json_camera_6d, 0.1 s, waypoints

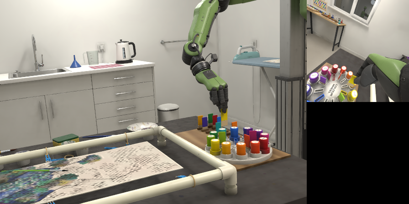R 230 22 1153, 24 95 19, 34 10 -94, 0, tips 15 41 125, 16 55 126, 6 45 65, -10 43 58. Base. Camera 450, -7 -98 -21
{"arm": {"position": [0.230, 0.022, 1.153], "rotation": [0.912, -0.285, 0.296, 0.336, 0.105, -0.936], "gripper": 0.000, "thumb": [0.015, 0.041, 0.125], "index": [0.016, 0.055, 0.126], "middle": [0.006, 0.045, 0.065], "ring": [-0.010, 0.043, 0.058]}, "base": [0.000, 0.000, 0.000]}

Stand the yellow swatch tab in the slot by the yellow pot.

{"arm": {"position": [0.230, 0.025, 1.156], "rotation": [0.915, -0.280, 0.291, 0.326, 0.087, -0.941], "gripper": 0.000, "thumb": [0.016, 0.050, 0.122], "index": [0.017, 0.047, 0.124], "middle": [0.006, 0.045, 0.065], "ring": [-0.010, 0.042, 0.059]}, "base": [0.000, 0.000, -0.001]}
